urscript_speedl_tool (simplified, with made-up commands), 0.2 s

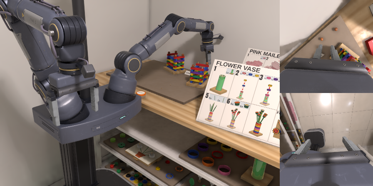R -172 337 647, 0 100 0, -71 0 -70, 110. L 443 484 1652, 15 99 0, 1 -1 -100, 28. Base. Camera 1426, 0 39 92, 100 0 0

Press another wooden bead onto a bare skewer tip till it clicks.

right: speedl(in_tool([0.000, 0.000, 0.000, 0.00, 0.00, 0.00]), a=5)
right: rq_move(0)
left: speedl(in_tool([0.000, -0.076, 0.178, 0.00, 0.19, -0.02]), a=5)
left: rq_move(190)
set_base([0.000, 0.000, 0.00])
